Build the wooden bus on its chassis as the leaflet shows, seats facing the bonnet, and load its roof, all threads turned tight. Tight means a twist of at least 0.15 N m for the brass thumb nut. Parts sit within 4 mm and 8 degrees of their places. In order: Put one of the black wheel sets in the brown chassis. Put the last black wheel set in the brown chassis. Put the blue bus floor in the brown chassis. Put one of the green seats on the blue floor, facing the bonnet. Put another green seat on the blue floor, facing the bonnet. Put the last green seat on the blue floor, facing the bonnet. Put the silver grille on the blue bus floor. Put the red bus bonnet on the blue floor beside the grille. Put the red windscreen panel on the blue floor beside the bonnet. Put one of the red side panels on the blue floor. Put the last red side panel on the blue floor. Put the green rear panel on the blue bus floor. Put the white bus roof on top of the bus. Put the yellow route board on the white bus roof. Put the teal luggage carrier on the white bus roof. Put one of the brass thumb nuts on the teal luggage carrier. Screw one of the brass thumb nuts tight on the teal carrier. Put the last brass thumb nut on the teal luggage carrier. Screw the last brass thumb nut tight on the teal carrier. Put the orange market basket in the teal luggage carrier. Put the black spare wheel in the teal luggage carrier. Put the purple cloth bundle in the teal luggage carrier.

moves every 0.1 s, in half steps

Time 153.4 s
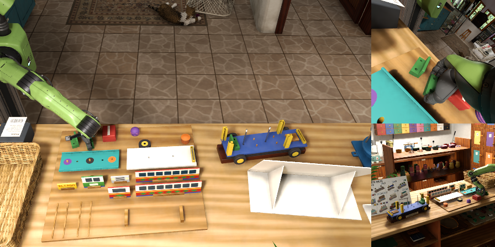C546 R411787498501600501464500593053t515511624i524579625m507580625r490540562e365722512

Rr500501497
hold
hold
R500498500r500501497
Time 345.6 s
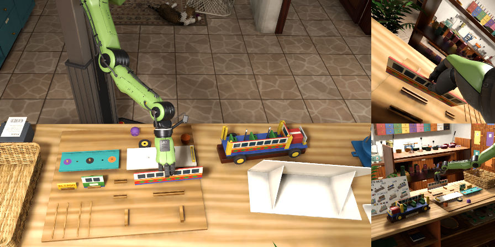C546 R499755440501600494511494401000t514538624i524553626m506554625r490543555e445695520

R502486507502506501500
R501472517504512501500
R499458531507520501500
R494450546507526501500
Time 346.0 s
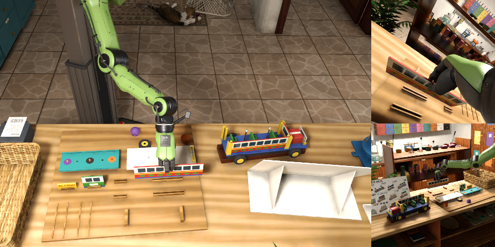C546 R499750443500600497503497400000t514538624i524553626m506554625r490543555e443696520

R488440556506528502500
R483436562504528501500
R476432564502526501500
R473436564499522502500
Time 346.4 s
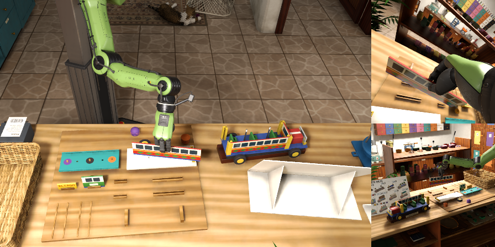C546 R497739454500600500485500401000t514538624i524553626m506554625r490543555e437699520

R475448553499516502500
R481466537500512503500
R490482518
R498494506
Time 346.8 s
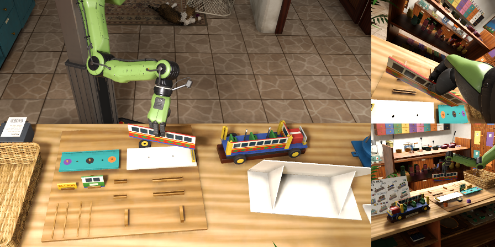C546 R491729464499600498474498403000t514538624i524553626m506554626r490543555e433700520

hold
hold
B502500504
B509500515
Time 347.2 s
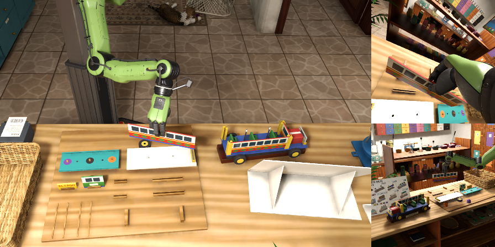C546 R492729464498600499474498403000t514538624i524553626m506554626r490543555e434700520

B518501532
R510502501 B527501549
B534502561
B539503569
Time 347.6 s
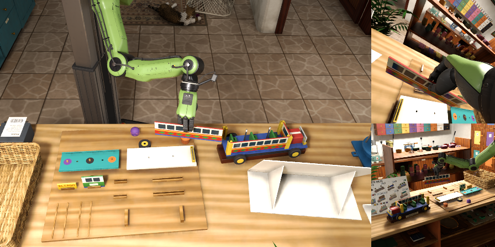C546 R522729473499600499487499401000t514538624i524553626m506554626r490543555e457700521

R502498504 B542503572
B541503570
B537502564
B531502555
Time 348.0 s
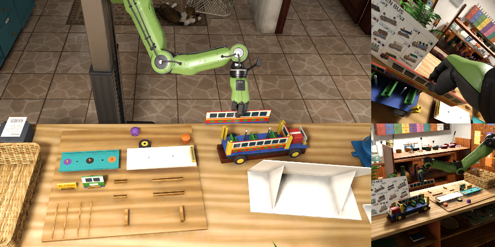C546 R569729496499600499507499400000t514538624i524553626m506554626r490543555e495700529

B524501541
R496498499 B515501525
hold
R493496496
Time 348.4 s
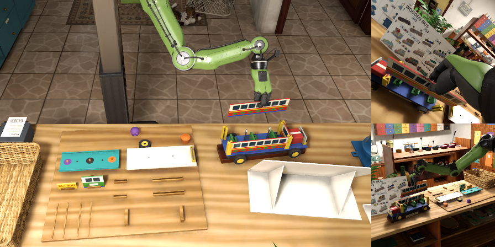C546 R587729508498600498516498401000t514538624i524553626m506554626r490543555e510700535

hold
hold
hold
hold
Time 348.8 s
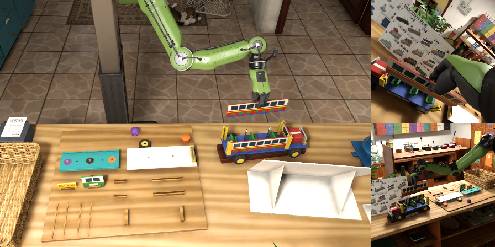C546 R585729507499600498515498401000t514538624i524553626m506554626r490543555e509700534

hold
hold
hold
hold
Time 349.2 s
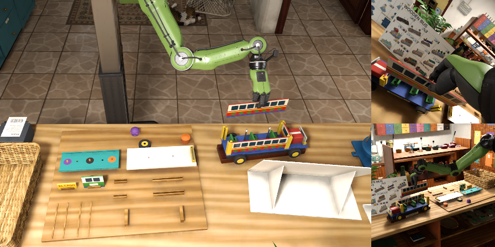C546 R585729507499600498515498401000t514538624i524553626m506554626r490543555e509700534

R507484501503502500500
R511470502504504501500
R507476501503504500500
R502490501t502511496i499494498m499494497
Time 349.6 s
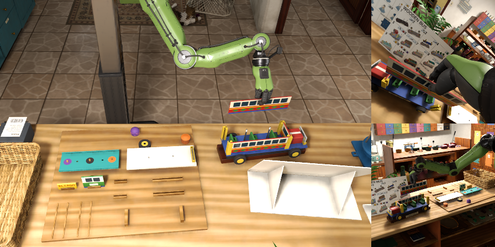C546 R587725507499600500513500401000t514538624i524553626m506554626r490543555e512698535

hold
hold
R500500500
R500510500e500510500
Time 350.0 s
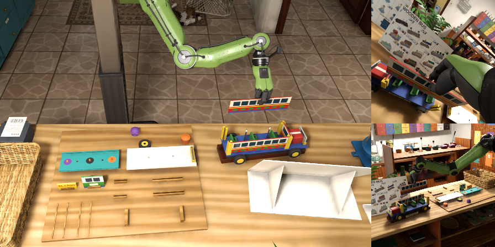C546 R587725507499600500513500401000t515538624i524553626m506554625r490543555e512698535

R499526502e500526500
R499542502e500540500
R500550500e499546502
R500552500e499546502
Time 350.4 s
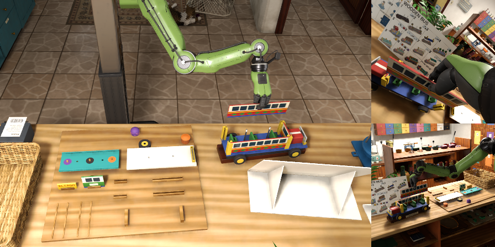C546 R587733507499600500513500401000t515538624i524553626m506554625r490543555e512705535

R502546501e500544500
R500542503e502542501
R499532502e503538500
R500516500e504526498
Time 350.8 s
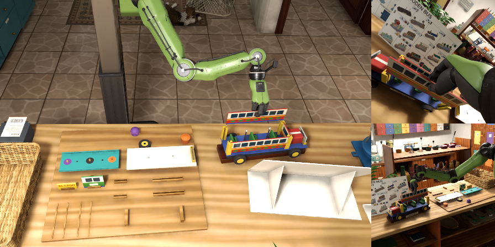C546 R587742507499600500513500401000t515538624i524553626m506554625r490543555e512714535

hold
hold
hold
hold
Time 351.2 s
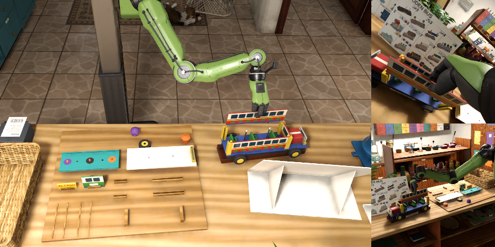C546 R587742507499600500513500401000t515538624i524553626m506554625r490543555e512716535

R499484502
R499466502498500499500
R500456500498498499500
R499458502497498500500
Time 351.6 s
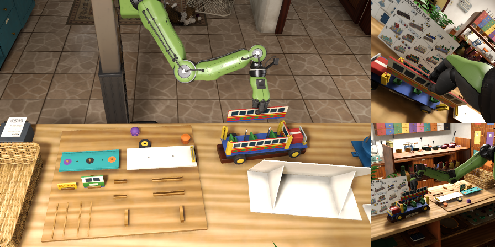C546 R587737507499600499513499401000t515538624i524553626m506554625r490543555e513714534

R497458503498498499500
R497462503
R499476502498500499500
hold
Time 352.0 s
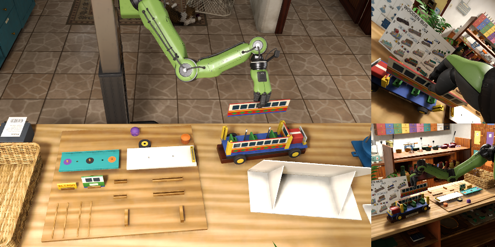C546 R586730507500600498514498401000t515538624i524553626m506554625r490543555e514712533

hold
hold
R500504500
R500516500e500518500
R499534502e500536500
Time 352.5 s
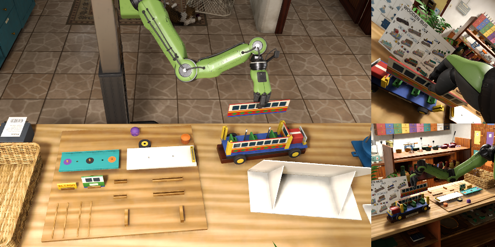C546 R586731507500600498514497401000t515538624i524553626m506554625r490543555e514713533

R499546502e500546500
R500548500e497546500
R500544500e500544500
R500532500e503536500
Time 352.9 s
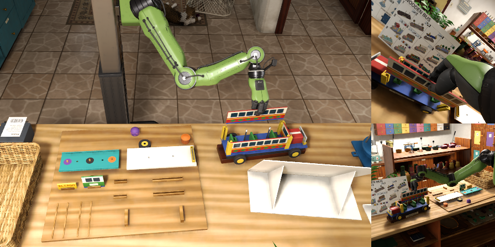C546 R586741507500600498514498401000t515538624i524553626m506554625r490543555e514723533

hold
hold
hold
hold
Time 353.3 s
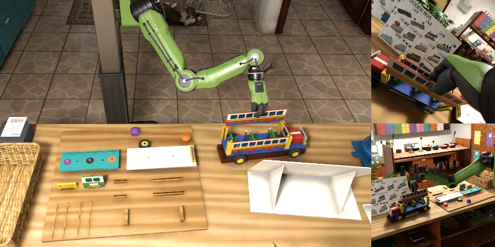C546 R586742507500600497514497401000t515538624i524553626m506554625r490543555e514725533

hold
R502496501500498500500
R502492501
hold
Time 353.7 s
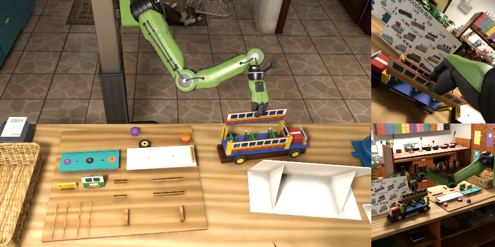C546 R586742507500600497515497401000t515538624i524553626m506554625r490543555e515725533

hold
hold
R500498500
R500498500498500499500
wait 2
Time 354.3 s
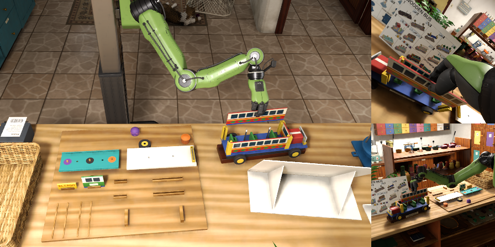C546 R586741507501600497515497401000t515538624i524553626m506554625r490543555e514725532

R499500502500502500500
hold
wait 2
Ri498493497
R500502500
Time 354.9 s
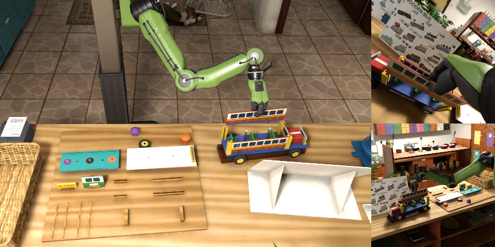C546 R586741507501600497514497401000t515538624i524553626m506554625r490543555e514725533

R500504500e502506501
R500506500
R500506500
R500506500500500500500e502508501
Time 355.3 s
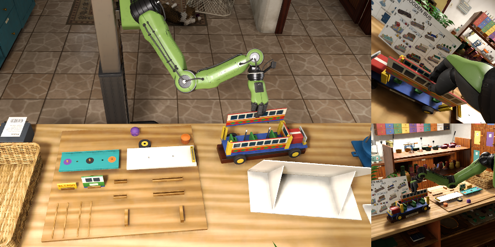C546 R586743507501600497514497401000t515538624i524553625m506554625r490543555e514726532

R499510502e502512501
R500510503e502512501
R502508501e502508501
R500508500e502508501
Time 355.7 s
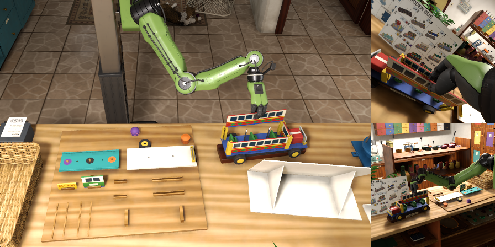C546 R586745507501600497514497401000t515538624i524553625m506554625r490543555e514728533

R500506500e500508500
R500506500e500506500
R500504500e500506500
R500504500
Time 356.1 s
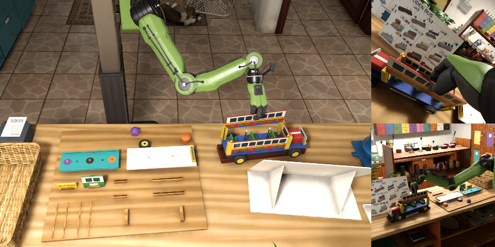C546 R586746507501600497514497401000t514538624i524553625m506554625r490543555e515730533

hold
hold
hold
R502496501
R502484501e502484501
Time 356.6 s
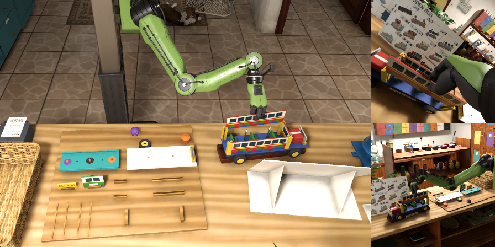C546 R586746507501600497514497401000t514538624i524553625m506554625r490543555e515730533

R502474501e500472500
R499474502e500472500
R497486503e500486500
hold
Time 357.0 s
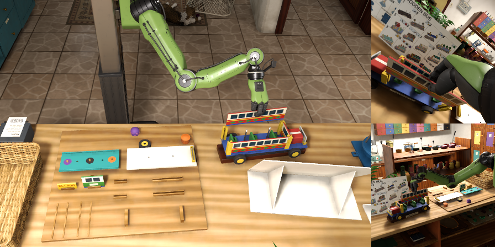C546 R586742507501600497514497401000t514538624i524553625m506554625r490543555e515725533

hold
R501508496502502504500
R502514494503502505500
hold
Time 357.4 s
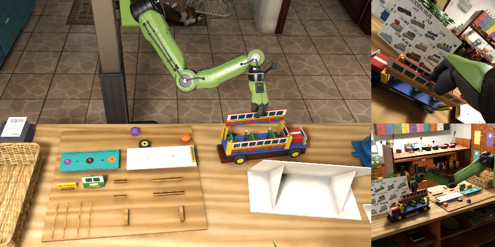C546 R586743507499600499513499401000t514538624i524553625m506554625r490543555e515725533

R500504500
hold
hold
R500498500
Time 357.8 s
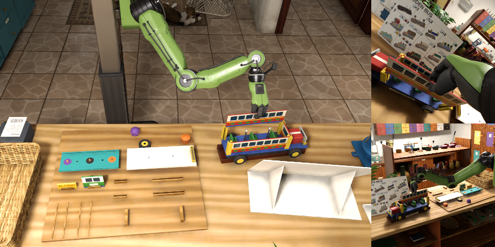C546 R587744507499600499513499401000t514538624i524553625m506554625r490543555e515725533

hold
R500498500
R500498500
hold
R500498500
hold
hold
R500500503
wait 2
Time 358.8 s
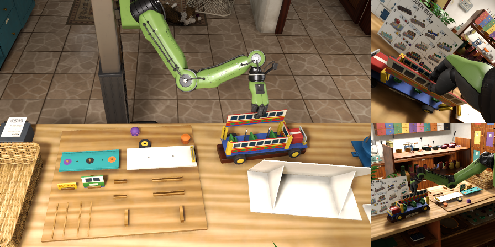C546 R587744507499600499513499401000t514538624i524553625m506554625r490543555e515725533

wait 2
R500500503502502501500
hold
R500498503500500500500
hold
